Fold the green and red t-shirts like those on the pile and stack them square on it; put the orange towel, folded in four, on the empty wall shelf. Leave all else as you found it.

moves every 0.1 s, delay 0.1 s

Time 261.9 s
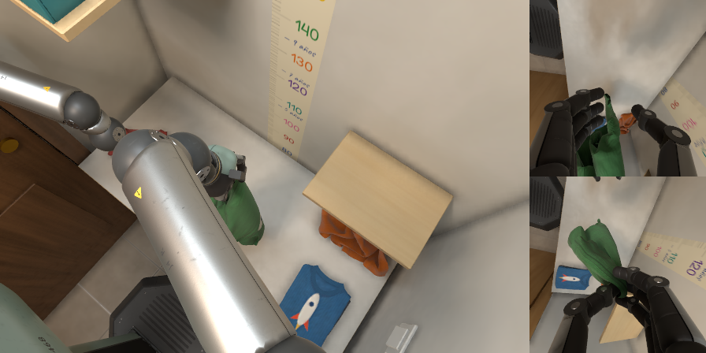C569 R491666311519595524520472594000t500496642i523503644m500512648r477502644e509579231 L440723337538593498544484588039t500529645i523472647m500472646r477472647e349620353

R478476469e497486484
R530531535e504525531
R527528533e504520525
R481479474e497485481
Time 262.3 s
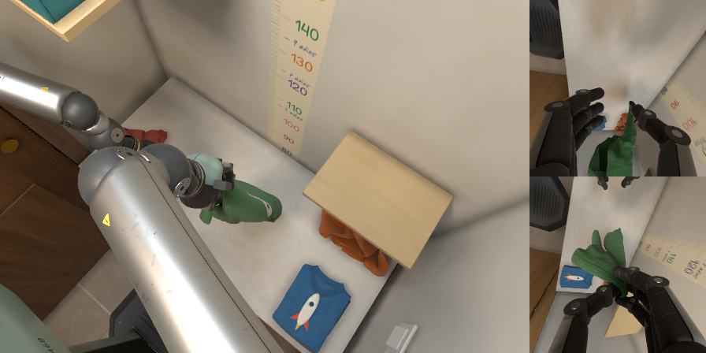C569 R487662307519595525520471594000t500496642i523503644m500512648r477502644e509576229 L439722335538592498544483588039t500529645i523472647m500472646r477472647e349620353

R469466459e496477472
R510509507e502509510 L497496494501500500500
R534535540e505528533 L497496494
R499499497e500501500
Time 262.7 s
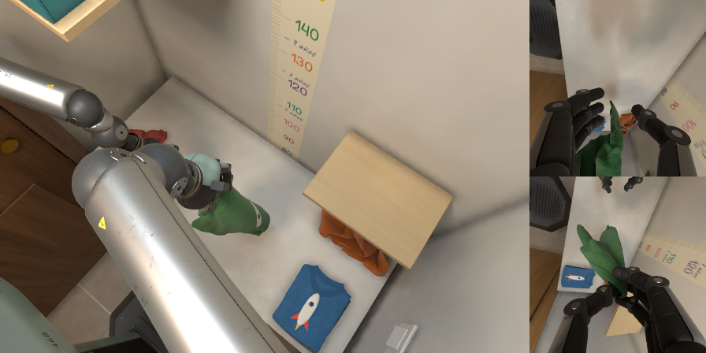C569 R485660305519595525520471594000t500496642i523502644m500512648r477502644e509574226 L441723337538593498544484588039t500529645i523472647m500472646r477472647e350620353

R464461453e495474469
R491488485e499494493
R535537542e504528534
R527528532
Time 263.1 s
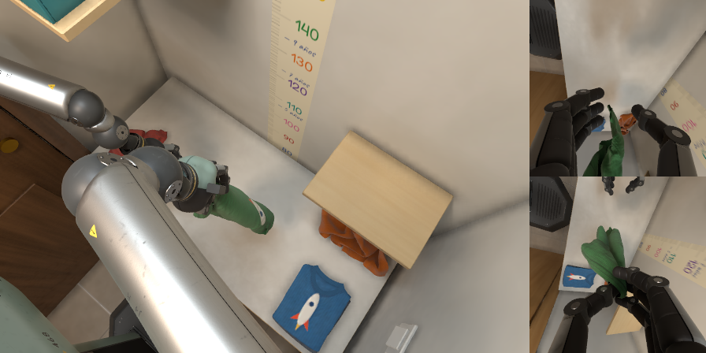C569 R483657302519595525520471594000t500496642i523502644m500512648r477501644e508573224 L441723337537593498544484588039t500529645i523472647m500472646r477472647e350620353

R491488485
R477473468
R486485478
hold
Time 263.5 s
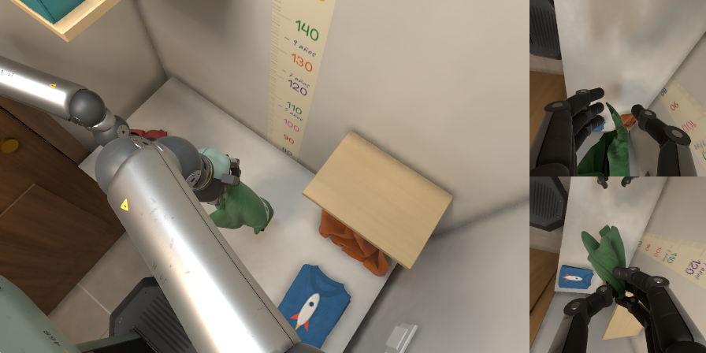C569 R485660305519595525520472594000t500496642i523502644m500512648r477501644e509574225 L442724338537593498544485588039t500529645i523472647m500472646r477472647e350620353

hold
hold
hold
hold
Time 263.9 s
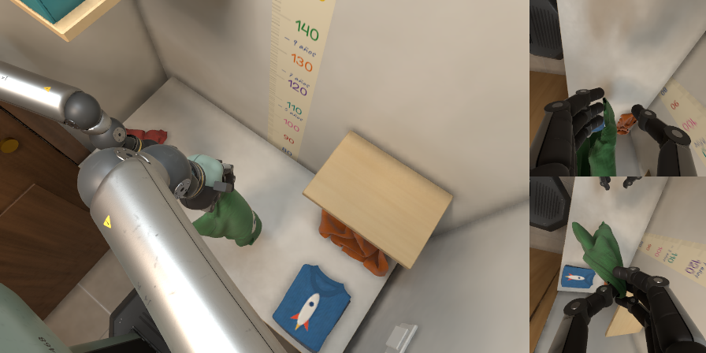C569 R484659303519595525520471594000t500496642i523502644m500512648r477501644e509574225 L441724337537593498544484588039t500529645i523472647m500472646r477472647e350620353

hold
hold
hold
R499499498
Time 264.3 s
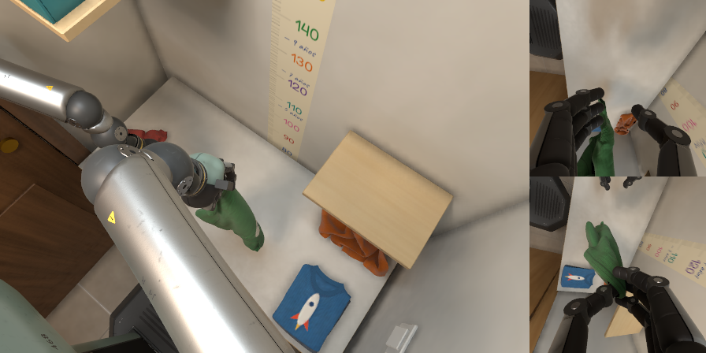C569 R484659303519595525520472594000t500496642i523502644m500512648r477501644e509574225 L441724337537593498544484588039t500529645i523472647m500472646r477472647e350620353

R500499498
hold
hold
hold
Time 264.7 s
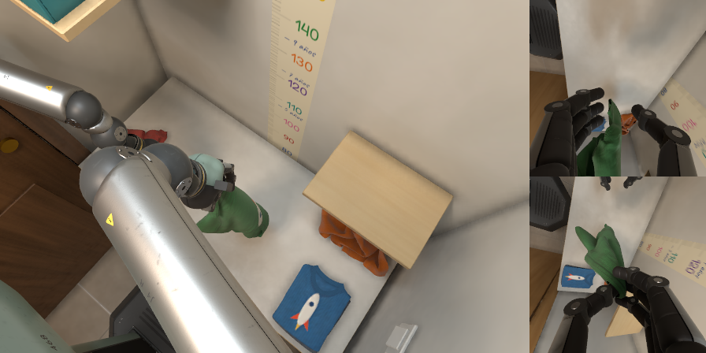C569 R484659303519595525520472594000t500496642i523502644m500512648r477501644e509574224 L441724337537593498544484588039t500529645i523472647m500472646r477472647e350620353

hold
hold
hold
hold
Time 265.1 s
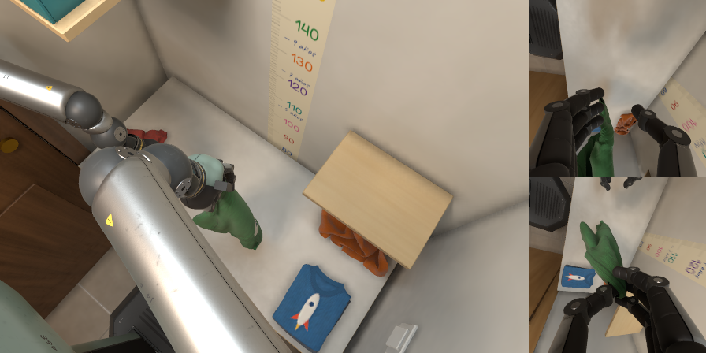C569 R484659302519595525520472594000t500496642i523502644m500512648r477501644e509574224 L441724337537593498544484588039t500529645i523472647m500472646r477472647e350620353

hold
hold
hold
hold
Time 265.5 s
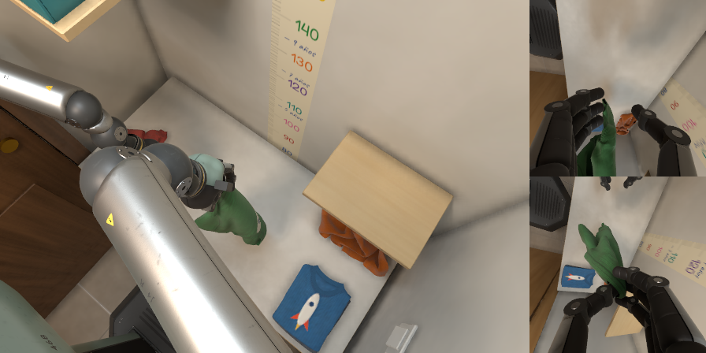C569 R484659303519595525520472594000t500496642i523502644m500512648r477501644e509574224 L441724337537593498544484588039t500529645i523472647m500472646r477472647e350620353

hold
hold
hold
hold
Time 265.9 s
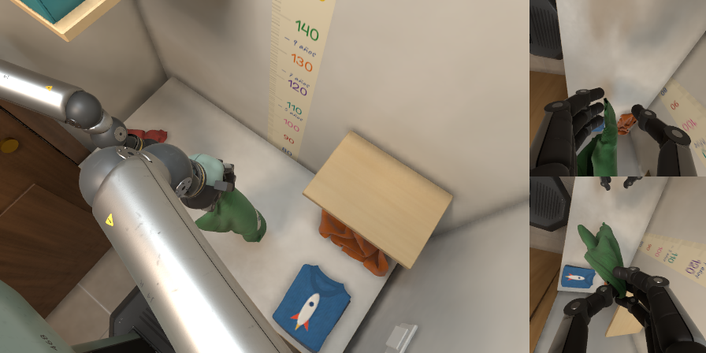C569 R484659302519595525520472594000t500496642i523502644m500512648r477501644e509574224 L441724337537593498544484588039t500529645i523472647m500472646r477472647e350620353

hold
hold
hold
hold
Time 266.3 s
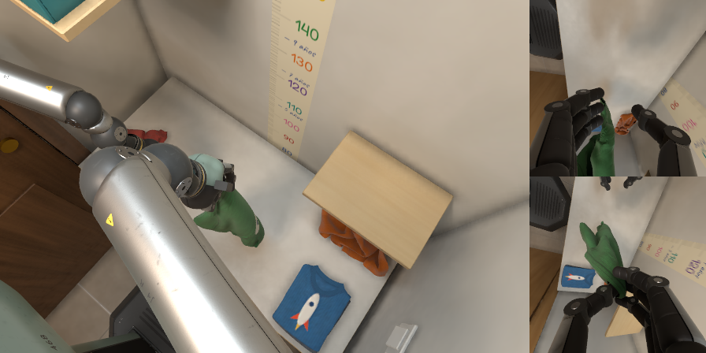C569 R484659302519595525520472594000t500496642i523502644m500512648r477501644e509574224 L441724337537593498544484588039t500529645i523472647m500472646r477472647e350620353

hold
hold
hold
hold
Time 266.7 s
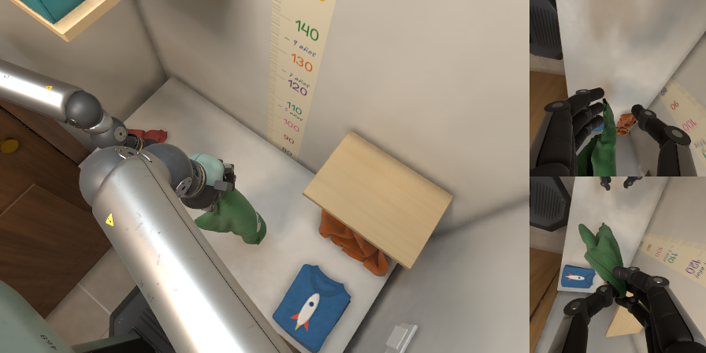C569 R484659302519595525520472594000t500496642i523502644m500512648r477501644e509574224 L441724337537593498544484588039t500529645i523472647m500472646r477472647e350620353

hold
hold
hold
hold
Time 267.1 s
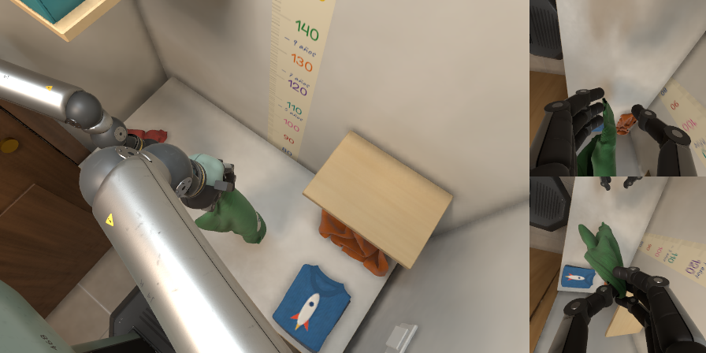C569 R484659302519595525520472594000t500496642i523502644m500512648r477501644e509574224 L441724337537593498544484588039t500529645i523472647m500472646r477472647e350620353

hold
hold
hold
hold
hold
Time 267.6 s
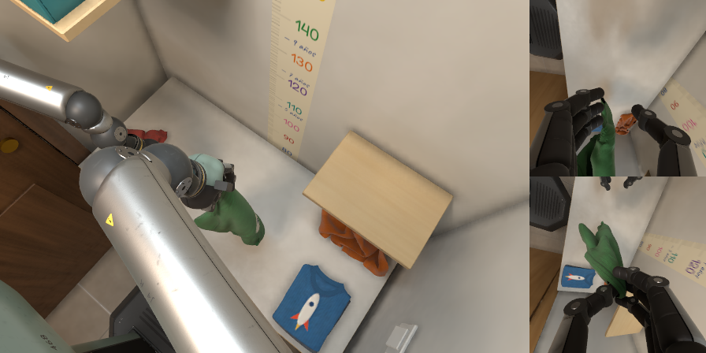C569 R484659302519595525520472594000t500496642i523502644m500512648r477501644e509574224 L441724337537593498544484588039t500529645i523472647m500472646r477472647e350620353

hold
hold
hold
hold
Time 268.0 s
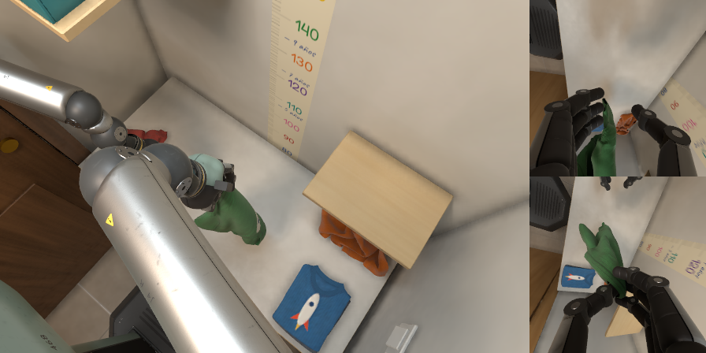C569 R484659302519595525520472594000t500496642i523502644m500512648r477501644e509574224 L441724337537593498544484588039t500529645i523472647m500472646r477472647e350620353

hold
L500497496500500499500t500502500i500498500m500498500r500498500
L500493493
L501489490501500498500t500505500i500495500m500495500r500495500
L502487487501500498500t500502500i500499500m500499500r500499500
L502487486501500497500t500504500i500496500m500496500r500496500
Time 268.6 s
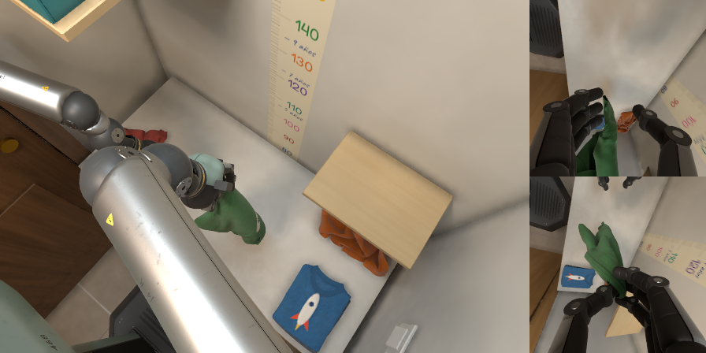C569 R484659303519595525520472594000t500496642i523502644m500512648r477501644e509574224 L441721335539592499543483588044t500531645i523470647m500470646r477470647e349620353

L503487486501500497500t500502500i500499500m500499500r500499500
L502486486500500498500t500505500i500495500m500495500r500495500
L502486487500500498500t500502500i500499500m500499500r500499500
L502487487501500497500t500504500i500496500m500496500r500496500
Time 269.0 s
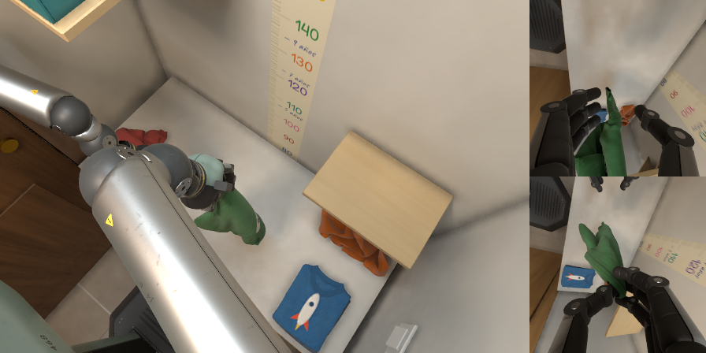C569 R484659302519595525520472594000t500496642i523502644m500512648r477501644e509574224 L442716329543591499543481588049t500534645i523467647m500467646r477467647e348618352

L502487486501499497500t500502500i500499500m500499500r500499500
L502486486501499498500t500505500i500495500m500495500r500495500
L502486486501500498500t500502500i500499500m500498500r500499500
L502487486501500497500t500504500i500496500m500496500r500496500
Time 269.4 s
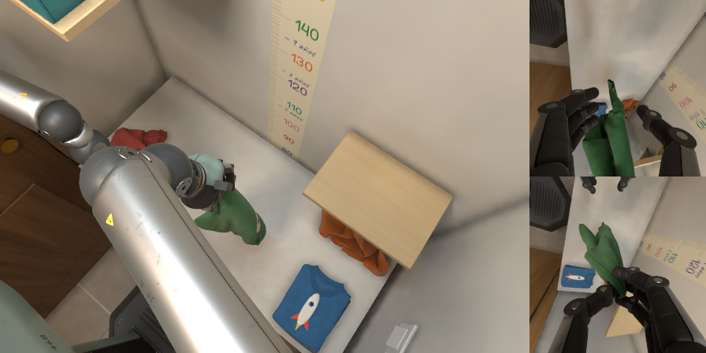C569 R484659302519595525520472594000t500496642i523502644m500512648r477501644e509574224 L443710324546589501541478588056t500538645i523464647m500464646r477464647e348616352

L502488487500500497500t500502500i500499500m500499500r500499500e503493499
L502489489500500498500t500505500i500495500m500495500r500495500
L501492492t500507500i500493500m500493500r500493500
L500496495t500510500i500490500m500490500r500490500
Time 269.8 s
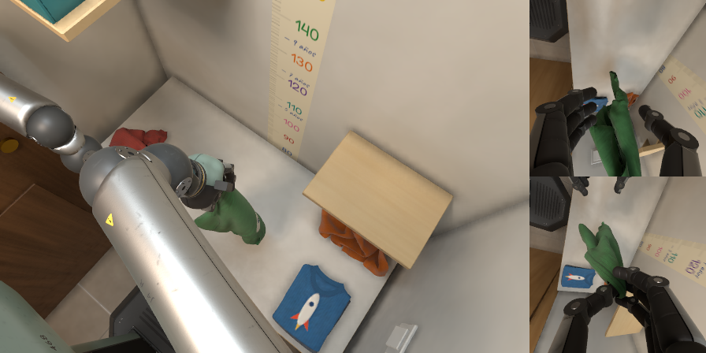C569 R484659302519595525520472594000t500496642i523502644m500512648r477501644e509574225 L445705319549587502540475588062t500541645i523461647m500461646r477461647e349613352

Lt500510500i500490500m500490500r500490500
hold
hold
L501507501499501498500t500501500i500500499m500501500r500500499
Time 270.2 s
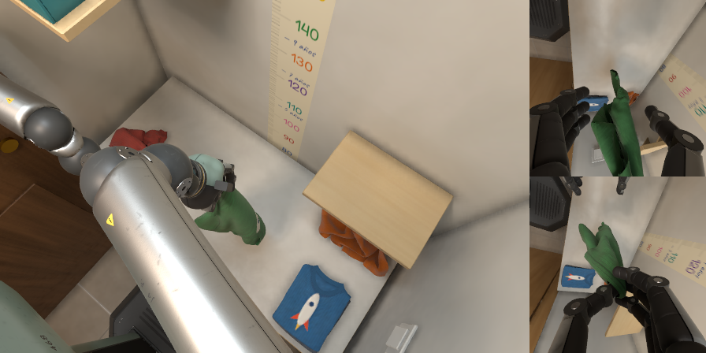C569 R484659302519595525520472594000t500496642i523502644m500512648r477501644e509574225 L445704318550587502540475588083t500551645i523450647m500450647r477450647e350612352

L502516502498502496500t500497500i500502500r500502500
R499499499 L503526504496503495500i500501500m500501500r500501500
L504531506494504494500t500493500i500502500m500502500r500502500
L505533508494505493500t500498500i500504500m500503500r500503500
